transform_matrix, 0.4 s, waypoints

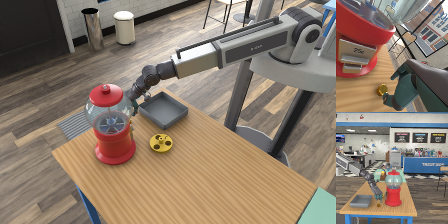R 531 -539 62, 1 0 -100, 55 -84 0, 21, tips 15 20 122, 15 75 123, 7 36 87, -8 31 78, -18 32 70. Base. Camera 1153 -5 835, -65 -34 -68, -49 87 3
matrix: 0.835 0.550 0.006 0.531 0.550 -0.835 0.000 -0.539 0.005 0.003 -1.000 0.062; gripper: 0.021; thumb: 0.015 0.020 0.122; index: 0.015 0.075 0.123; middle: 0.007 0.036 0.087; ring: -0.008 0.031 0.078; little: -0.018 0.032 0.070
base: 0.000 0.000 0.000

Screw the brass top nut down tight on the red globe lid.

matrix: 0.850 0.527 0.000 0.530 0.527 -0.850 0.004 -0.538 0.002 -0.003 -1.000 0.051; gripper: 0.020; middle: 0.006 0.035 0.087; ring: -0.008 0.031 0.077; little: -0.018 0.033 0.071
